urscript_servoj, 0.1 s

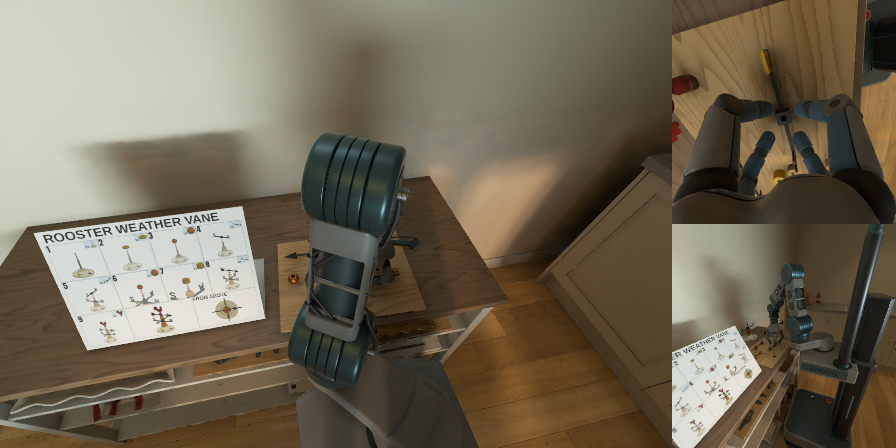R joints -42 75 8 135 0 37 -151, 410 -38 48, -1 0 -100, -47 88 0, 45, tips 0 -32 157, 32 0 157, 0 32 157, -32 0 157. Torso joints 573. Base. Head -13 48. Camera 16 145 724, 65 -15 -75, -23 -97 0
servoj([-0.7261, 1.3021, 0.1466, 2.3618, 0.0035, 0.6404, -2.6407])
rq_move(184)
set_thumb([0.000, -0.032, 0.157])
set_index([0.032, 0.000, 0.157])
set_middle([0.000, 0.032, 0.157])
set_ring([-0.032, 0.000, 0.157])
set_torso([0.573])
set_base([0.000, 0.000, 0.0000])
set_head([-0.2297, 0.8428])

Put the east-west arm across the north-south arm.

servoj([-0.7263, 1.3011, 0.1800, 2.3765, 0.0000, 0.5833, -2.6287])
set_base([0.000, 0.000, 0.0001])
set_head([-0.2318, 0.8425])
